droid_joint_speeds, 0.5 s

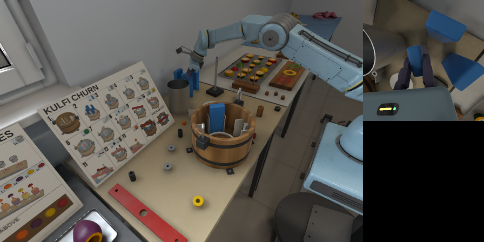R joints 0 61 -12 50 23 62 101, 822 4 126, 39 32 -87, 62 -78 -1, 23. Torso joints 473. Base. Camera 240 742 564, 52 -59 -62, -78 -62 -6

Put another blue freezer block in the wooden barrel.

[0.13, -0.33, 0.25, 0.20, -0.32, 0.43, -0.61, 1.00, 0.000, 0.000, 0.000, 0.000]
